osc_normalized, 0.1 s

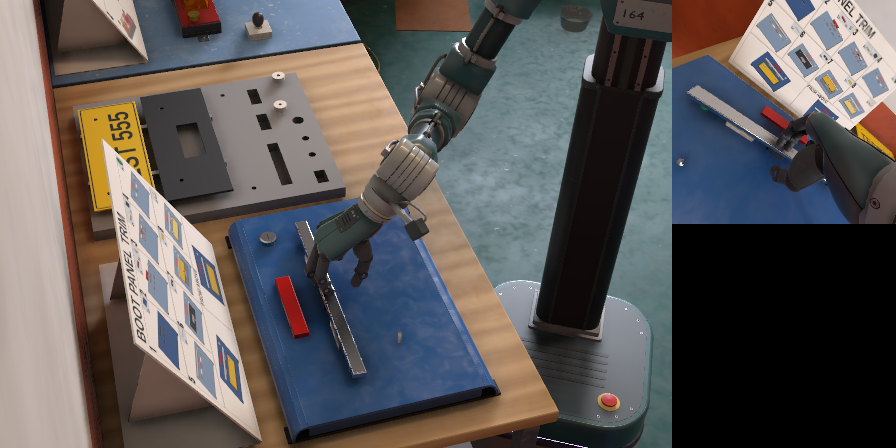R 506 -388 73, 1 1 -100, 52 -86 0, 29, tips 15 24 124, 24 67 125, 6 68 125, -10 41 65, -22 39 60. Base. Camera 1623 -111 1271, -71 -18 -68, -26 97 1

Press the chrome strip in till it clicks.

[-0.003, 0.002, -0.021, 0.000, 0.000, 0.000, 0.37, 0.000, 0.000, 0.000, 0.000, 0.000, 0.000, 0.000, 0.000, 0.000, 0.000, 0.000, 0.000, 0.000, 0.000, 0.000, 0.000, 0.000, 0.000]
